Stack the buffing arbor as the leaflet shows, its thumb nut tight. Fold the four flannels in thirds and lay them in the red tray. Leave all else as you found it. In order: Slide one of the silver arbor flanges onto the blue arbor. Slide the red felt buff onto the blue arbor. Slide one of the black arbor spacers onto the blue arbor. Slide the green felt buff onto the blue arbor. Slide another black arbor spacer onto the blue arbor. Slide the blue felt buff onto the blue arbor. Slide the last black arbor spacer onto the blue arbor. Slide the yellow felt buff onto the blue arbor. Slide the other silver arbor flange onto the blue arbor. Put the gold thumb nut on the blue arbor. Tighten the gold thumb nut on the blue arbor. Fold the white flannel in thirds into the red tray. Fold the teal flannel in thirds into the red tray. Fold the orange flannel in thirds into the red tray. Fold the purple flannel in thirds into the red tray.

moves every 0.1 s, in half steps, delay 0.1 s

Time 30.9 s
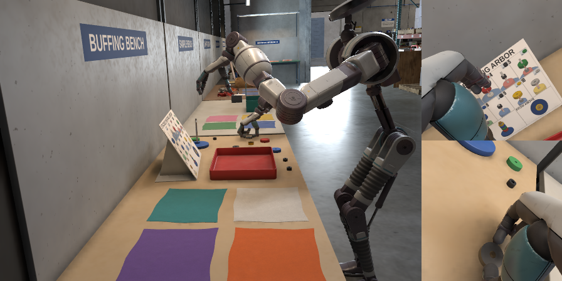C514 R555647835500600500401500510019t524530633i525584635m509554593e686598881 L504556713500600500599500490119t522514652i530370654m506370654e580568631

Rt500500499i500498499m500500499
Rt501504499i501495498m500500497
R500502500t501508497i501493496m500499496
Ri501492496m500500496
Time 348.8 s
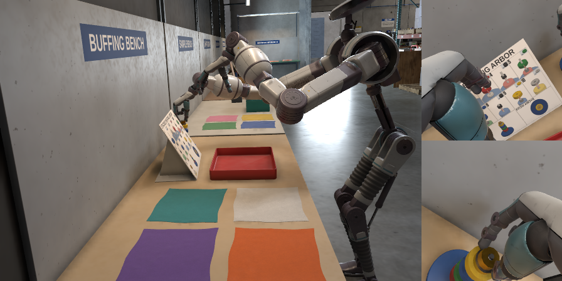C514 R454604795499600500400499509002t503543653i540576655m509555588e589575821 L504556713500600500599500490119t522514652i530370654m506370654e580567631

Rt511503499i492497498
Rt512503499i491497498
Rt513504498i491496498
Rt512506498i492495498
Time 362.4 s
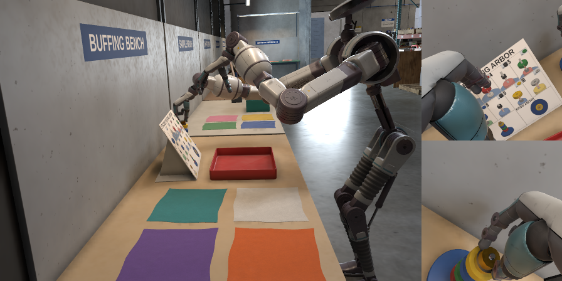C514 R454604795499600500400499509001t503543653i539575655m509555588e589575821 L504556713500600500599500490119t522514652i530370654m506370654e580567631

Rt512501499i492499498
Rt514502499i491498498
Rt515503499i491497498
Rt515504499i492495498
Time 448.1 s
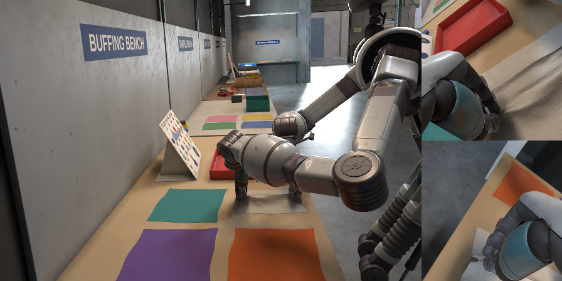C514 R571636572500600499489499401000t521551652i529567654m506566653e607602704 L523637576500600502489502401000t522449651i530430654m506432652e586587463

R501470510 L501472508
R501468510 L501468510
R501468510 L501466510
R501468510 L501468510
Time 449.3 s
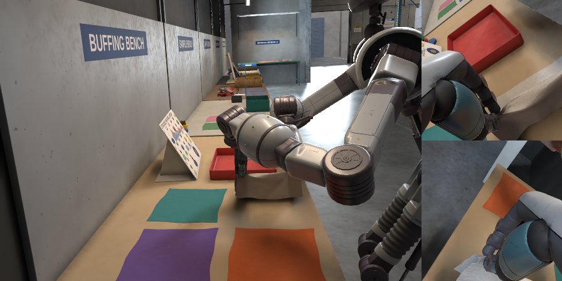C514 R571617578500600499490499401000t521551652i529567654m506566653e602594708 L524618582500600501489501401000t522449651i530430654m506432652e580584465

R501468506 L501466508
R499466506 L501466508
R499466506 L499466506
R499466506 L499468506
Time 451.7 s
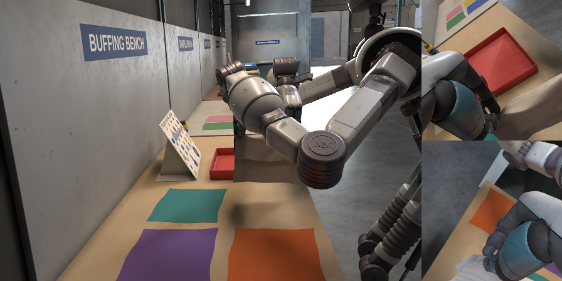C514 R572581583500600500489500401000t521551652i529567654m506566653e590575710 L525583588500600500489500401000t522449651i529430654m506432652e565576473

hold
hold
hold
hold
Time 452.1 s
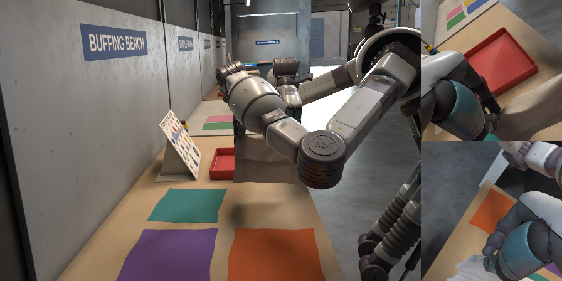C514 R572581583500600500489500401000t521551652i529567654m506566653e590575710 L525583588500600500489500401000t522449651i529430654m506432652e565576473

hold
hold
hold
hold
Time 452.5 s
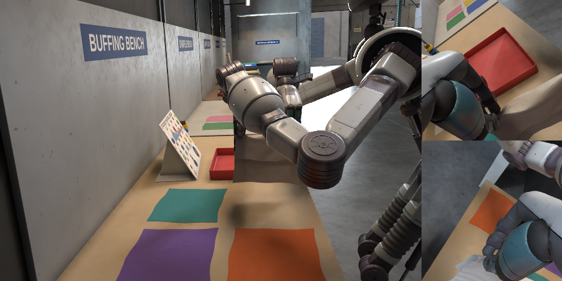C514 R572581583500600500489500401000t521551652i529567654m506566653e590575710 L525583588500600500489500401000t522449651i529430654m506432652e565576473

hold
hold
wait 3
R499500508 L499500508
R497500516 L497500516
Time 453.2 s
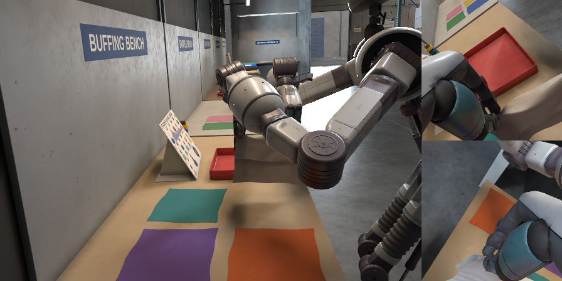C514 R572581583500600500489500401000t521551652i529567654m506566653e590575710 L525583588500600500489500401000t522449651i530430654m506432652e565576473

R494500528 L494500528
R491500535 L491498535
R490500543 L490500543
R490498547 L490500547
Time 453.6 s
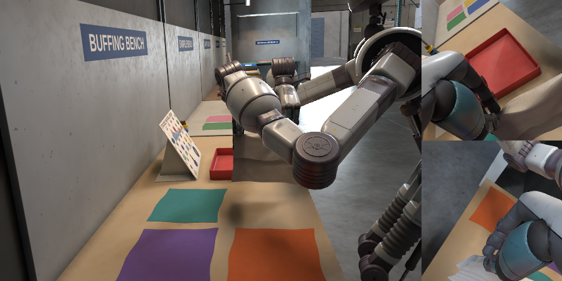C514 R571581588500600500489500401000t521551652i529567654m506566653e593575714 L523583593500600500489500401000t522449651i529430654m506432652e562577478

R488498551 L490498549
R488498551 L488498551500500502500
R488500551e531490541 L488498551
R488500551e531488539 L490500551
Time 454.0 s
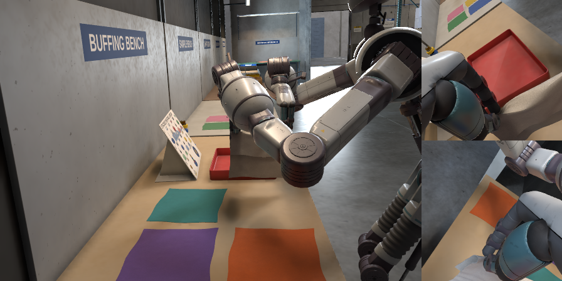C514 R569581598500600500489500401000t521551652i529567654m506566653e599574722 L521582603500600500489500401000t522449651i529430654m506432652e556580488

R488498551 L490498549
R488498549500500498500 L490500549
R488500549 L490498549
R488500549 L488500549
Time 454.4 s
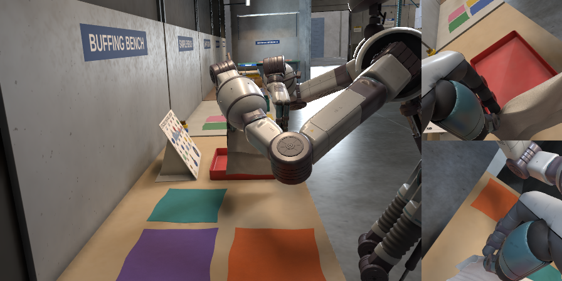C514 R566581610500600500489500401000t521551652i529567654m506566653e608572731 L519582615500600500489500401000t522449651i529430654m506432652e550581500

R488500549 L488498551
R490500551 L490500551
R490500551 L490498551
R488498551 L488498549
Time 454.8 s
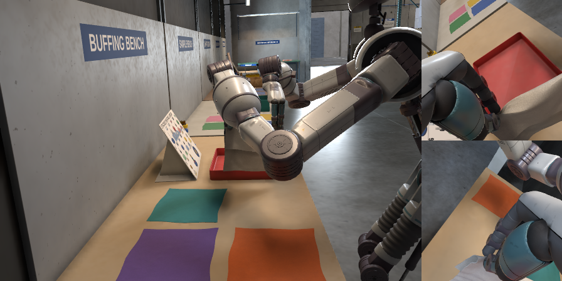C514 R564581619500600500489500401000t521551652i529567654m506566653e613571736 L517582624500600500489500401000t522449651i529430654m506432652e547582508

R488500549 L490500549
R488500549 L488500549
R488500551 L490498549
R488498551 L490498551
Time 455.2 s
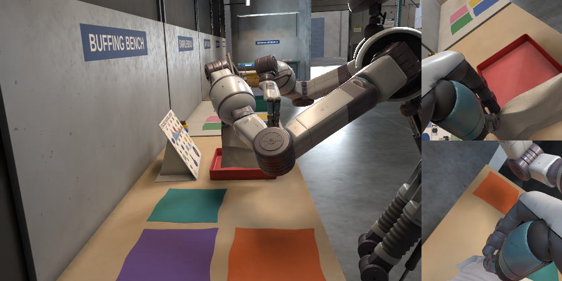C514 R561580631500600500489500401000t521551652i529567654m506566653e621570742 L514582636500600500489500401000t522449651i529430654m506432652e542581520

R490498551 L488498551
R490498549 L488500549
R488500549 L490500549
R488500549 L490498549
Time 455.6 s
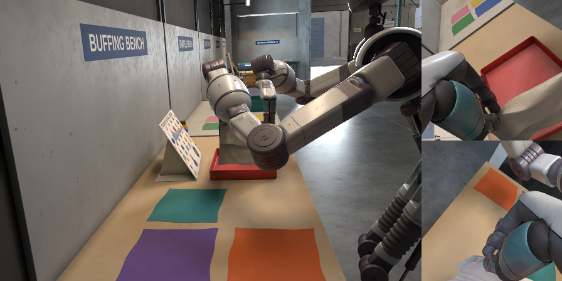C514 R559580642500600500489500401000t521551652i529567654m506566653e627568746 L512582646500600500489500401000t522449651i529430654m506432652e540580530

R490500549 L490498551
R490500551 L490500551
R490500551 L492500551
R492500551e527486518 L494500550
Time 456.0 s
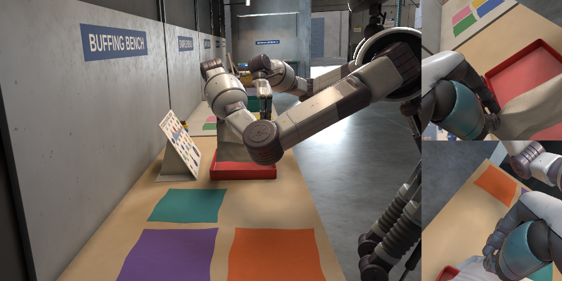C514 R557580651500600500489500401000t521551652i529567654m506566653e631567749 L510581655500600500489500401000t522449651i529430654m506432652e538579538

R494500550 L496500550
R498500550 L498500552
R500502550 L500500552
R499502554 L500500550
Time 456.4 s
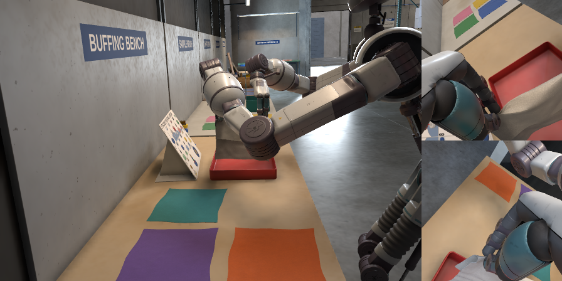C514 R555580661500600500489500401000t521551652i529567654m506566653e636565752 L509582666500600500489500401000t522449651i529430654m506432652e537578547

R502502552 L502502550
R504502550 L504502550
R506502551 L506502553
R506502551 L506502551
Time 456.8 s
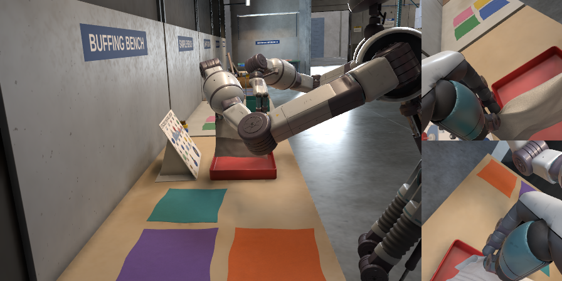C514 R556581673500600500489500401000t521551652i529567654m506566653e645563756 L509582678500600500489500401000t522449651i529430654m506432652e537576559

R506504551 L506504551
R506506551 L506506551
R506510551e531488513 L504510549
R506518547e529490511 L506516547
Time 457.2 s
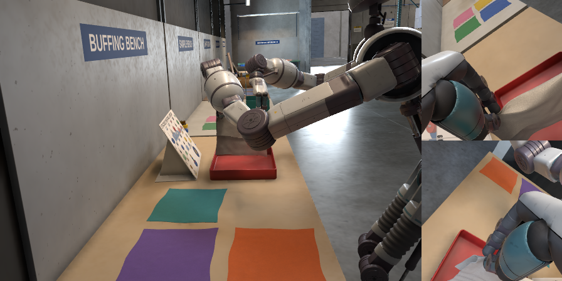C514 R557581684500600500489500401000t521551652i529567654m506566653e651562758 L510583689500600500489500401000t522449651i529430654m506432652e537575568

R505528541 L505528541
R503536530 L505536533
R502538520 L500540518
R501538508 L499536508
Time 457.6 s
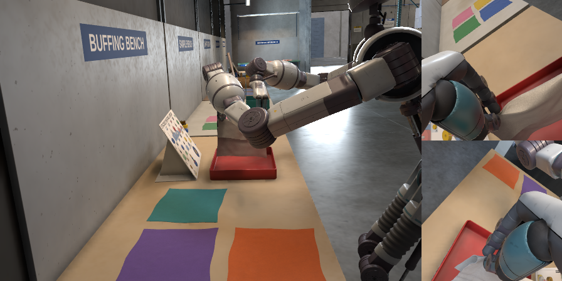C514 R558588692500600500489500401000t521551652i529567654m506566653e656562759 L511589696500600500489500401000t522449651i529430654m506432652e539576573

R500530500 L500530500
R500520498 L500522498
R500510500 L500510500
L500504500
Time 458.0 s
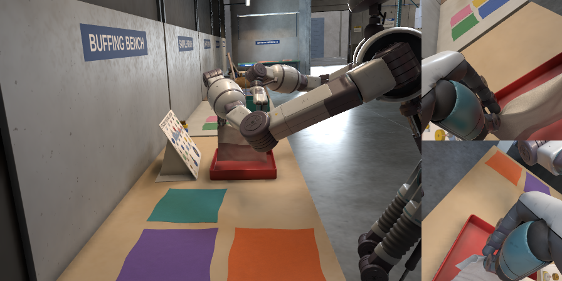C514 R558593692500600500489500401000t521551652i529567654m506566653e657564759 L511594697500600500489500401000t522449651i529430654m506432652e540579572

hold
hold
hold
hold
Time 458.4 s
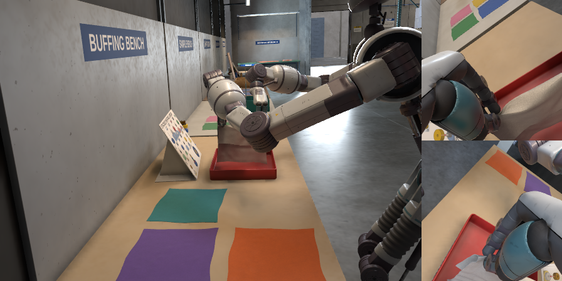C514 R558593692500600500489500401000t521551652i529567654m506566653e657564759 L511595697500600500489500401000t522449651i529430654m506432652e540579572

hold
hold
hold
hold
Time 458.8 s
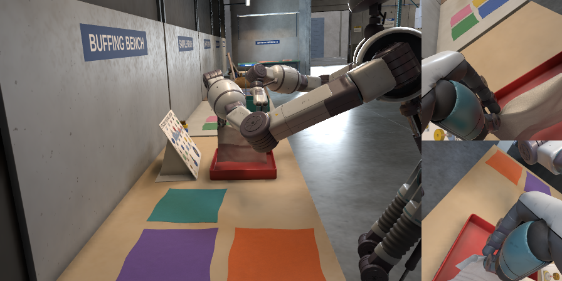C514 R558593692500600500489500401000t521551652i529567654m506566653e657564759 L511595697500600500489500401000t522449651i529430654m506432652e540579572

hold
hold
hold
hold
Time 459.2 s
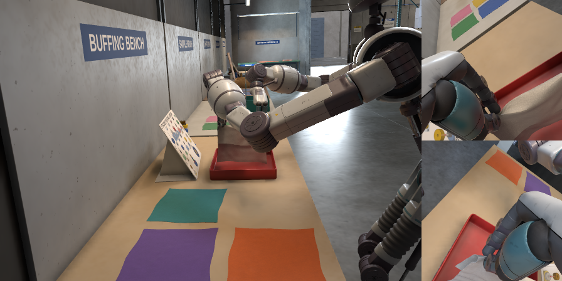C514 R558593692500600500489500401000t521551652i529567654m506566653e657564759 L511595697500600500489500401000t522449651i529430654m506432652e540579572

hold
hold
hold
hold
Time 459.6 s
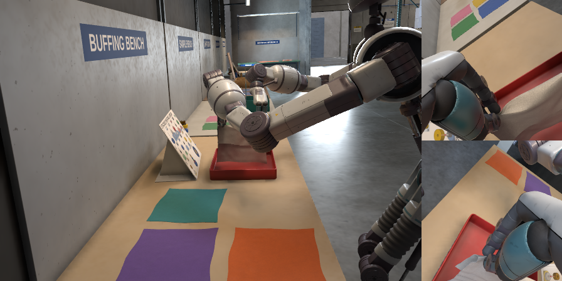C514 R558593692500600500489500401000t521551652i529567654m506566653e657564759 L511595697500600500489500401000t522449651i529430654m506432652e540579572

R500502504 L499502506
R501506510 L501506510
R502510518 L503510516
R502514522 L502514522e501494514
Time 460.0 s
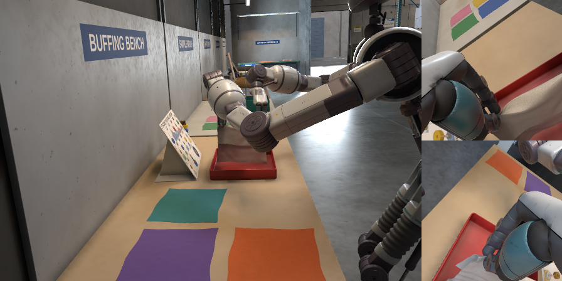C514 R558594694500600500489500401000t521551652i529567654m506566653e658564759 L511596698500600500489500401000t522449651i529430654m506432652e541579573

R502516526 L502516528
R503518530 L501518530
R505522533 L505522531
R505522531 L503522530
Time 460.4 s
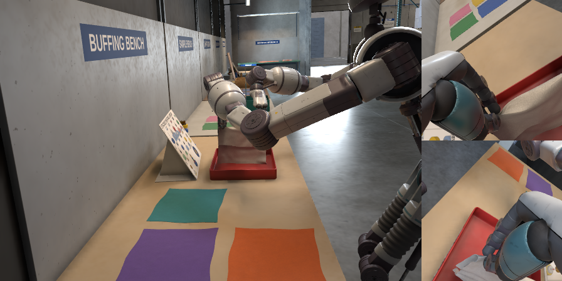C514 R559598699500600500489500401000t521551652i529567654m506566653e661564760 L512599704500600500489500401000t522449651i529430654m506432652e541578577

R504522528 L503522530
R502522528 L503522530
R504524528 L504524528
R504524528 L504524528
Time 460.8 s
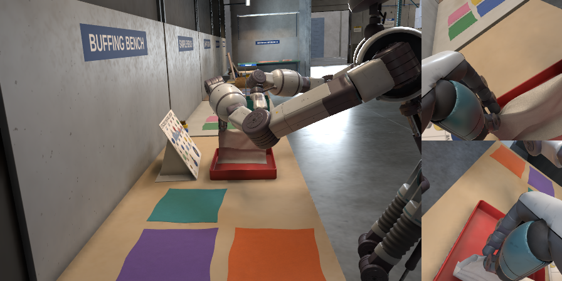C514 R559603706500600500489500401000t521551652i529567654m506566653e664564760 L512604710500600500489500401000t522449651i529430654m506432652e543579583

R504524528 L504524528
R503524530e510496503 L502524528
R504526528e510496503 L504524528
R504524528500498500500e508498503 L504524528
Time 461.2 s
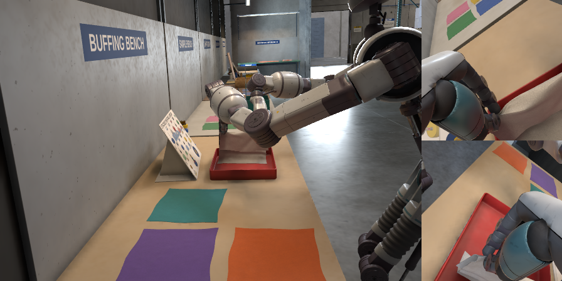C514 R560608712500600500489500401000t521551652i529567654m506566653e666564760 L513609716500600500489500401000t522449651i529430654m506432652e546579588

R504524528 L502524528
R504524528 L504524528e502486520
R504524528 L504524528e495474514
R504524528 L502522526e493472513
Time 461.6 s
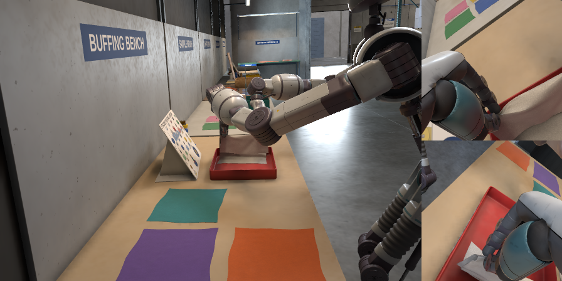C514 R561613718500600500489500401000t521551652i529567654m506566653e669564761 L514614723500600500489500401000t522449651i529430654m506432652e547576594

R504524524 L504524524e497482516
R502520522 L502518522e497484516
R501514516 L502514518e497486512
R501510512 L499510510e497488508
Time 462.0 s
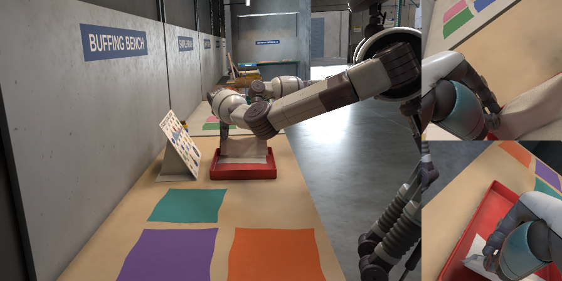C514 R561618723500600500489500401000t521551652i529567654m506566653e670565761 L515619728500600500489500401000t522449651i529430654m506432652e546573597

L500504504e498492504
hold
hold
R500500500
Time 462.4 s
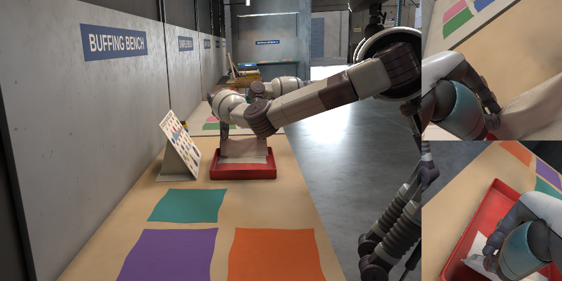C514 R561618724500600500489500401000t521551652i529567654m506566653e670565760 L515619728500600500489500401000t522449651i529430654m506432652e546572597

hold
hold
hold
hold
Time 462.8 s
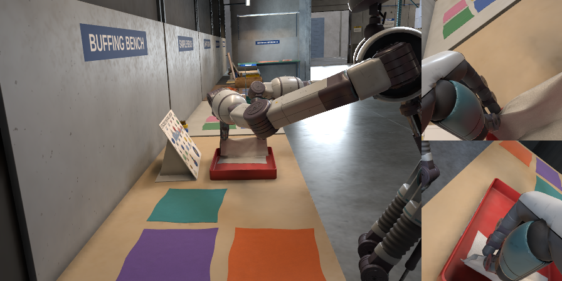C514 R561618724500600500489500401000t521551652i529567654m506566653e670565760 L515619728500600500489500401000t522449651i529430654m506432652e546572597

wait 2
R500502498 L498502498
R500504496 L498504496e493492493
R499508492 L499508492e487488489
R499510488 L499508490e487490485
R499512486 L499510488
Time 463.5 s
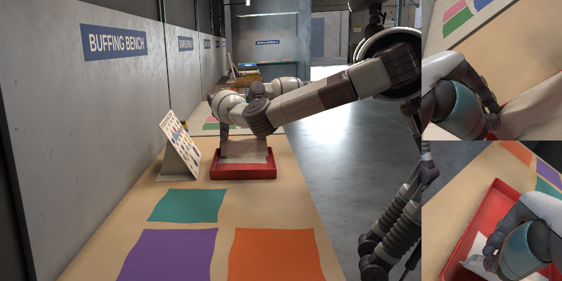C514 R561619722500600500489500401000t521551652i529567654m506566653e670565760 L514621727500600500489500401000t522449651i529430654m506432652e544570595

R497512484 L497510486
R497512484 L499514484
R499514484 L499514484
R499512484 L499512484
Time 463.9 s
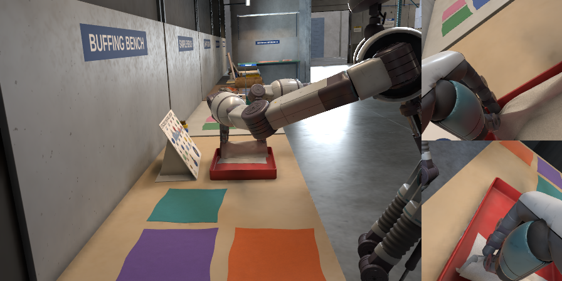C514 R561622719500600500489500401000t521551652i529567654m506566653e669567760 L514623724500600500489500401000t522449651i529430654m506432652e544572592

R498512482 L497512484
R498512482 L497514484
R498512482 L497514484
R500512482 L499512484
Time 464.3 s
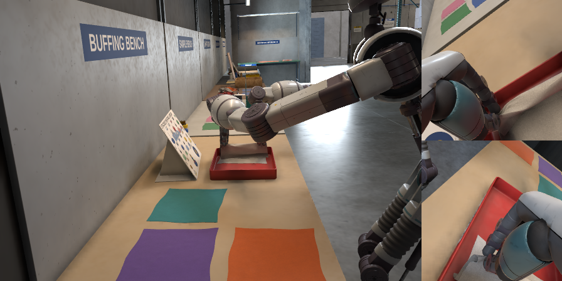C514 R560625715500600500489500401000t521551652i529567654m506566653e668569759 L514626720500600500489500401000t522449651i529430654m506432652e543574588

R500512482 L499512484
R499514484 L499512484
R497514484 L497514484
R497514484 L497514486
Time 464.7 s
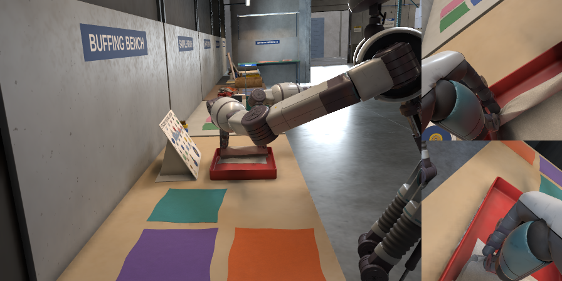C514 R560627712500600500489500401000t521551652i529567654m506566653e668570758 L514628718500600500489500401000t522449651i529430654m506432652e543576585

R497514484 L499516486
R499514484 L499514486
R499514484 L499514486
R499514484 L497512486
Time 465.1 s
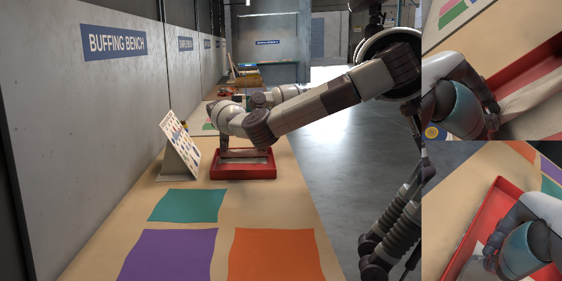C514 R560630708500600500489500401000t521551652i529567654m506566653e667572757 L513632714500600500489500401000t522449651i529430654m506432652e543578582

R499516486 L497514486
R499516486 L497516488
R497516486 L499516488
R497514486 L499516488
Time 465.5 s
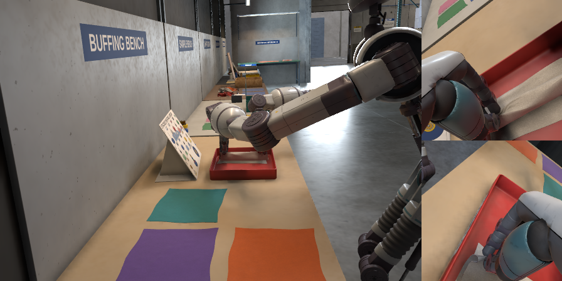C514 R560633706500600500489500401000t521551652i529567654m506566653e666574756 L513634712500600500489500401000t522449651i529430654m506432652e543580580

R499514486 L499516486
R499514486 L499516486e497502488
R499516486 L499514488
R497514488 L499512490
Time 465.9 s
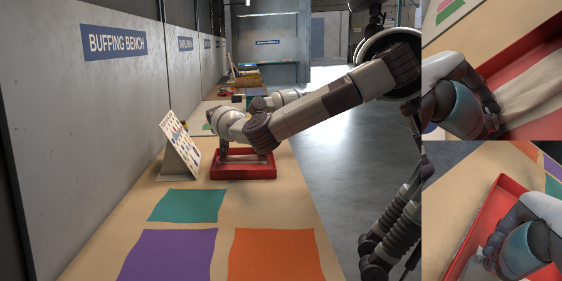C514 R559637702500600500489500401000t521551652i529567654m506566653e665576755 L512638709500600500489500401000t522449651i529430654m506432652e543581576

R499514488 L499514490
R499510492 L499510492
R501508494 L498506496
L500502498
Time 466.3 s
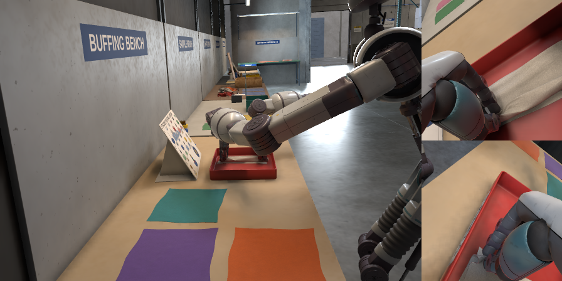C514 R559639701500600500489500401000t521551652i529567654m506566653e665577755 L512640707500600500489500401000t522449651i529430654m506432652e543582575

hold
hold
hold
R500502498 L498502496
R499504494 L499504492
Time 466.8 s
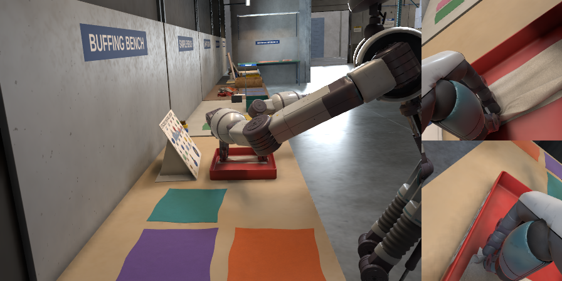C514 R559639700500600500489500401000t521551652i529567654m506566653e665578755 L512640707500600500489500401000t522449651i529430654m506432652e543583575

R499504492 L499504492
Ri500489496 L501504494
R500500498t502509497i500493497m500501500 Lt500494498i500505498m500500501
Rt501498500i500502499m500506501 Lt500504501i500499500m500496501
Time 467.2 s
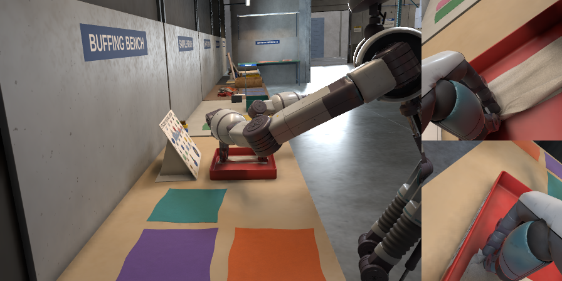C514 R559640699500600500489500401000t521551652i530567654m506566653e664578754 L512641705500600500489500401000t522449651i530430654m506432653e543583574

Rt501491501i500508500m500509501 Lt499510502i500495501m500493502
Rt501489501i500508500m500508501 Lt499511502i500494501
hold
Rt500497501m500501501 Lt500503500i500499500m500499500
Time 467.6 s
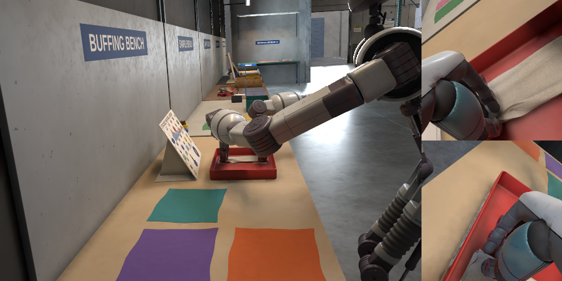C514 R559640699500600500489500401014t522541653i530575654m506575654e664578754 L512641705500600500489500401013t521459653i530425654m506425655e543583574

R500500498t500496500i500504500m500503500 L498500498t500504500i500497500m500496500
R500500496t500498500i500502500m500502500 L498500496t500501500i500499500m500498500
R499500490t500495500i500505500m500505500 L499498490t500504500i500496500m500496500
R497498486t500498500i500502500m500502500 L499498488t500502500i500498500m500499500
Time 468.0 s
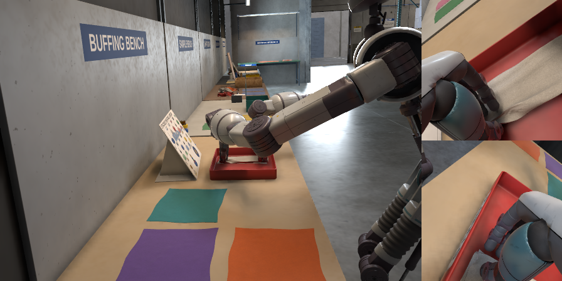C514 R559640698500600500489500401021t521537653i530578654m506578654e664578754 L512641705500600500489500401019t521461653i530423654m506422655e543583573

R497496484t500496500i500504500m500505500 L499496486t500505500i500495500m500495500
R499496484t500498500i500501500m500502500e494496501 L499496484t500502500i500498500m500498500
R499492484t500496500i500504500m500504500 L498492482t500504500i500496500m500496500
R497488484t500498500i500502500m500502500 L498488482t500502500i500499500m500499500
